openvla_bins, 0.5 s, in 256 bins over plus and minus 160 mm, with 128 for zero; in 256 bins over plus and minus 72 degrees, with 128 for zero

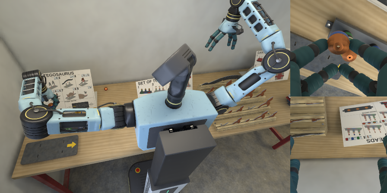R 398 -267 801, -5 68 73, -98 12 -17, 112, tips 19 -66 131, 19 66 131, -19 66 131, -19 -66 131. L -544 58 879, -6 67 74, 78 -42 45, 24, tips 19 20 130, 19 -20 131, -19 -8 127, -19 8 127. Base. Camera 922, 5 -68 -74

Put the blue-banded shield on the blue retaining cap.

128 128 128 128 128 128 255 128 128 128 128 128 128 128 128 128 128 128 128 211 128 124 127 152 154 21 128 128 128 128 128 128 128 128 128 128 128 128 128 128 128
